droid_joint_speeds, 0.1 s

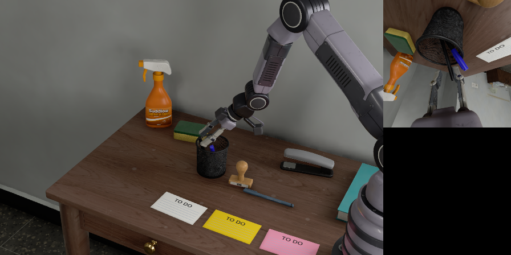R joints -19 53 109 -55 -27 -6, 474 246 125, 38 53 -76, -93 19 -33, 25. Camera -758 697 972, 80 -27 -53, -31 -95 2

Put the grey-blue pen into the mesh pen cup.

[0.03, -0.14, 0.09, -0.13, 0.02, 0.11, 0.73]
